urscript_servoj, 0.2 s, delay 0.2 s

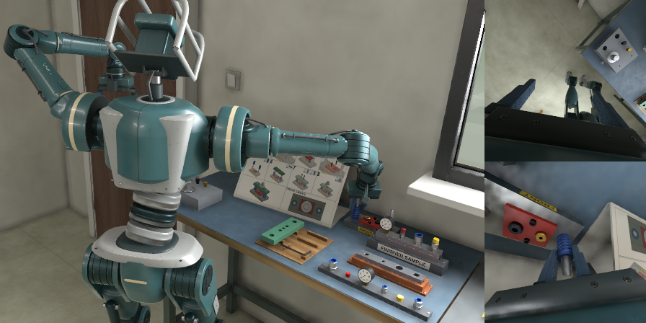R joints 94 85 -124 73 -64 42 -37, 430 -602 866, 39 9 -92, -21 98 0, 27. L joints -16 133 31 116 131 -80 40, 365 269 1160, 0 0 -100, 0 -100 0, 110. Torso joints 427. Base. Camera -1137 -439 1597, 92 16 -36, 18 -98 5
servoj([1.6414, 1.4818, -2.1565, 1.2767, -1.1212, 0.7291, -0.6398]) # right
rq_move(192) # right
servoj([-0.2854, 2.3169, 0.5469, 2.0205, 2.2797, -1.3997, 0.7028]) # left
rq_move(0) # left
set_torso([0.427])
set_base([0.000, 0.000, 0.0000])

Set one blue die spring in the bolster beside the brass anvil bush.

servoj([1.6385, 1.4818, -2.1572, 1.2779, -1.1202, 0.7248, -0.6404]) # right
rq_move(151) # right
set_base([0.000, 0.000, 0.0001])
